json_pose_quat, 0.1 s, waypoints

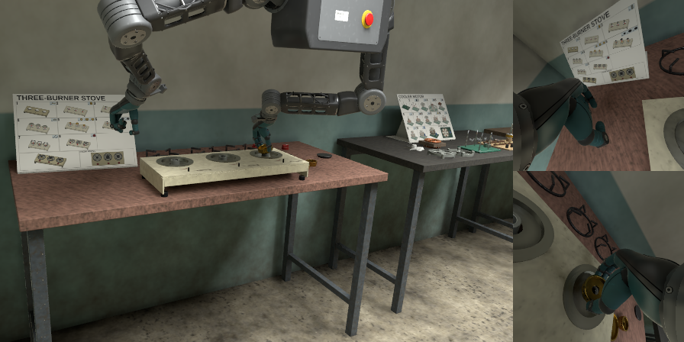R 400 -137 106, -6 -31 -95, 99 -16 -1, 52, tips 16 13 124, 24 79 125, 6 80 125, -10 42 56. L 485 398 177, 0 -1 -100, -92 -39 0, 18, tips 17 -24 106, 17 -71 107, 6 -43 74, -10 -40 66. Base. Camera -907 965 490, 74 -61 -27, -62 -78 6
{"right": {"position": [0.400, -0.137, 0.106], "rotation": [0.100, 0.750, 0.642, -0.123], "gripper": 0.052, "thumb": [0.016, 0.013, 0.124], "index": [0.024, 0.079, 0.125], "middle": [0.006, 0.080, 0.125], "ring": [-0.010, 0.042, 0.056]}, "left": {"position": [0.485, 0.398, 0.177], "rotation": [0.002, 0.832, -0.554, 0.004], "gripper": 0.018, "thumb": [0.017, -0.024, 0.106], "index": [0.017, -0.071, 0.107], "middle": [0.006, -0.043, 0.074], "ring": [-0.010, -0.040, 0.066]}, "base": [0.000, 0.000, 0.000]}

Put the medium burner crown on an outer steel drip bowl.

{"right": {"position": [0.397, -0.143, 0.104], "rotation": [0.079, 0.753, 0.645, -0.104], "gripper": 0.037, "thumb": [0.018, 0.049, 0.114], "index": [0.022, 0.060, 0.121], "middle": [0.006, 0.061, 0.120]}, "left": {"gripper": 0.019, "thumb": [0.017, -0.023, 0.106]}}
